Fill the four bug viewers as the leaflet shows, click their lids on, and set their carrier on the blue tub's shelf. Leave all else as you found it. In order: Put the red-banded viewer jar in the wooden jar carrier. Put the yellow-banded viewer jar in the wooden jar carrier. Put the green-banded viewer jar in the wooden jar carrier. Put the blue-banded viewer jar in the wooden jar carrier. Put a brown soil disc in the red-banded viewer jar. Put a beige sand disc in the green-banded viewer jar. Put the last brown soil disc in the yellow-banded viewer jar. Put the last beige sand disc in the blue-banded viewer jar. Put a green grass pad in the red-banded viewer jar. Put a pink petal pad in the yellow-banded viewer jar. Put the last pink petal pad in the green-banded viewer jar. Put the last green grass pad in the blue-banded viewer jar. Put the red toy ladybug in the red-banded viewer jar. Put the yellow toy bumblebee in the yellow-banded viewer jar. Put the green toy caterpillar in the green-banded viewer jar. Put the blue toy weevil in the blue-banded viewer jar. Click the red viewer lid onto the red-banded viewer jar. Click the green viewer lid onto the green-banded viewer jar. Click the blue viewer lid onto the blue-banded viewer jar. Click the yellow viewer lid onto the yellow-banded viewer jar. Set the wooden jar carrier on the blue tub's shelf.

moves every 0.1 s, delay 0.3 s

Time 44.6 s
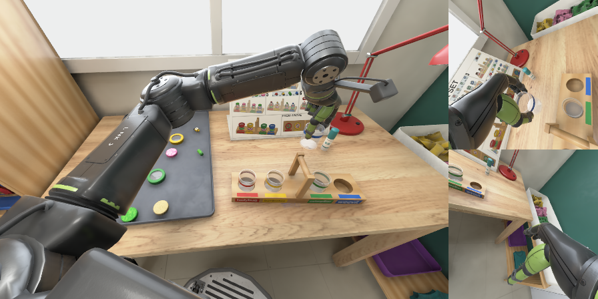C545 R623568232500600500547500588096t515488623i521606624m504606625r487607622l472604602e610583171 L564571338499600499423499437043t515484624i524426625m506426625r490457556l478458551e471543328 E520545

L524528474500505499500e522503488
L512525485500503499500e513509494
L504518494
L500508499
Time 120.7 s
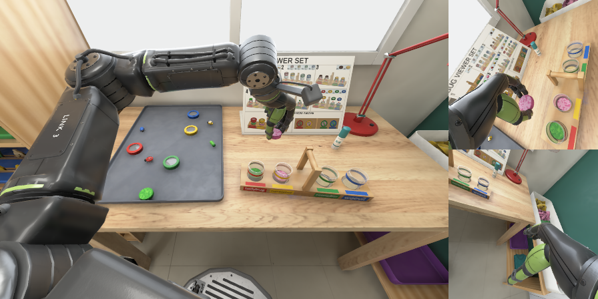C545 R623568232500600500547500588096t515488623i521606624m504606625r487607622l472604602e610583171 L538571339499600500425500434033t515478625i524431625m506430625r490459557l478459552e443532330 E520545

L548523476t501487497m500506498r500499499
L535534482500502500500
L522538488e524516495
L510531494
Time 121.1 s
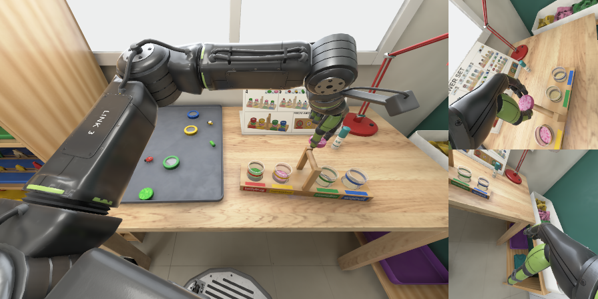C545 R623568232500600500547500588096t515488623i521606624m504606625r487607622l472604602e610583171 L563571329499600500424500436033t515478625i523431625m506430625r490458556l478458551e468529326 E520545

L503520498
L499509500t500490498
L499502500t500492499i500505499m500505499
hold
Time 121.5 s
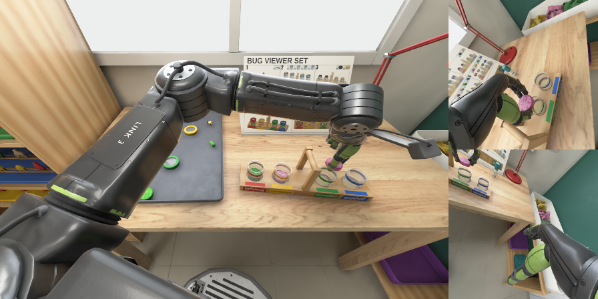C545 R623568232500600500547500588096t515488623i521606624m504606625r487607622l472604602e609583171 L574586322499600500422499437032t515478624i523431626m506430625r490457556l478458551e480535324 E520545

L499500501m500504499
Lt500490498i499504499
hold
hold
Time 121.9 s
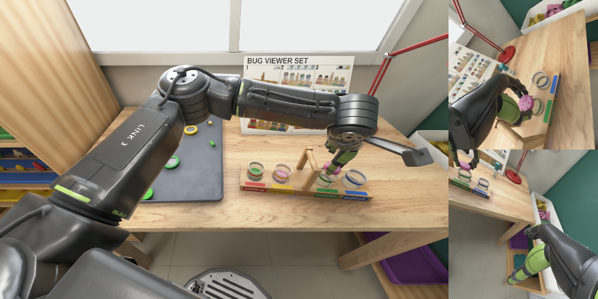C545 R623568232500600500547500588096t515488623i521606624m504606625r487607622l472604602e610583171 L575588322499600500422499437033t515479625i524432626m506430625r490457556l478458551e480537324 E520545

hold
hold
L498498500
hold
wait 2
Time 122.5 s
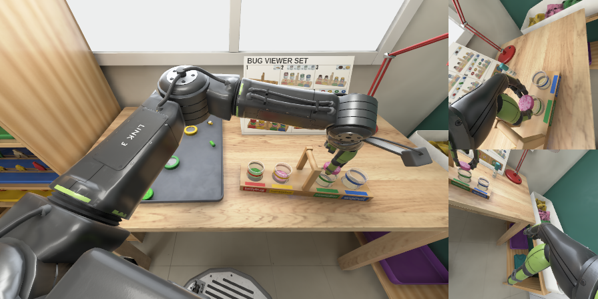C545 R623568232500600500547500588096t515488623i521606624m504606625r487607622l472604602e610583171 L575588322499600500422499437033t515478625i524431626m506430625r490457556l478458551e480537324 E520545

L500504501
L501508501
L501509500
L500507500
hold
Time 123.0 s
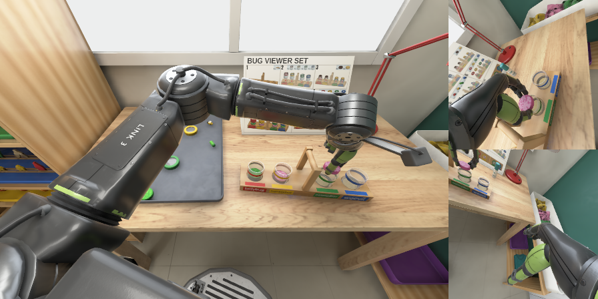C545 R623568232500600500547500588096t515488623i521606624m504606625r487607622l472604602e610583171 L574589322499600500422500437033t515478625i524431626m506430625r490457556l478458551e480537324 E520545

hold
Lt501493499i500504499
L499500500500501500500t500498500i500501500m500501500
Lt500501500i500499500m500499500
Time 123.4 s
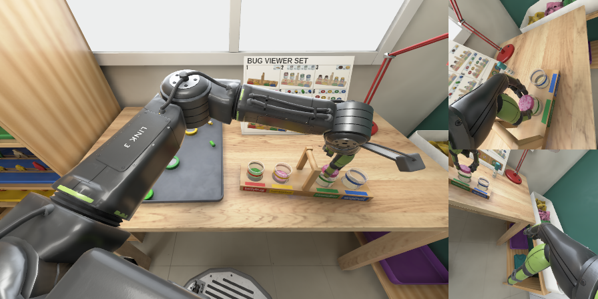C545 R623568232500600500547500588096t515488623i521606624m504606625r487607622l472604602e610583171 L575592322499600500422500437033t515479625i524431626m506430625r490457556l478458551e480539324 E520545

L499499501t500503500i500496500m500497500
L498489501t500505500i500495500m500495500
L496477502t500509500i500489500m500489500r500501502l501502502
L486464505500502500500t500505500i500492500m500492500r500502506l500501502
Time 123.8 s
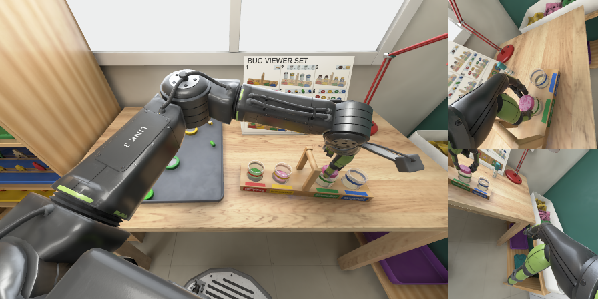C545 R623568232500600500547500588096t515488623i521606624m504606625r487607622l472604602e610583171 L575592322499600500422500438034t515480625i524431626m506430625r490457556l478458551e480539325 E520545

L473456508500505500500r500502506l500502505e472478505
L456460509500508500500r500500502l500500504e455481509
L443472507500509500500r500500502l500500502e443490511
L435486503499508500500r500500502l500500502e436500510
